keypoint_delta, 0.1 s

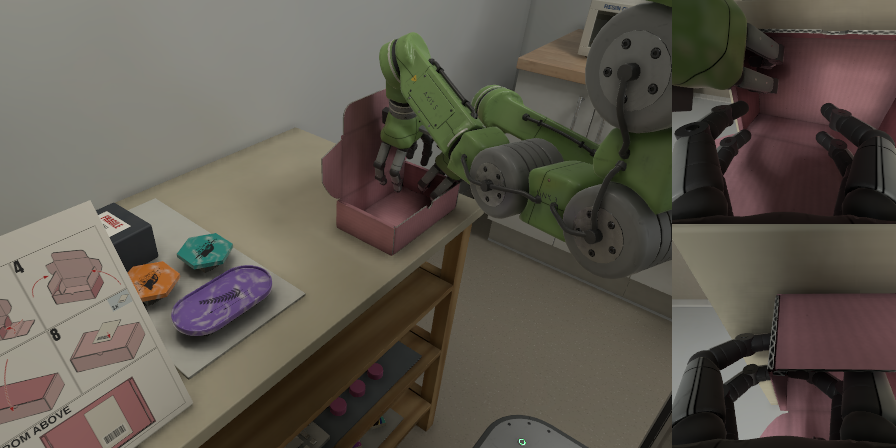R 221 585 979, -31 90 31, -66 3 -75, 6, tips 18 -12 128, 18 10 125, -18 9 130, -18 -12 128. L 147 509 943, 10 96 24, -64 25 -73, 78, tips 18 47 147, 18 -46 147, -18 -47 147, -18 47 147. Base. Camera 603, 1 57 82, 100 -1 0

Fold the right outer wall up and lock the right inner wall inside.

R493501493499501497507501506t500502499i500497499m500489494r500509496 L493500493499502499505498505t500500500i500500500m500500500r500500500 B500545500
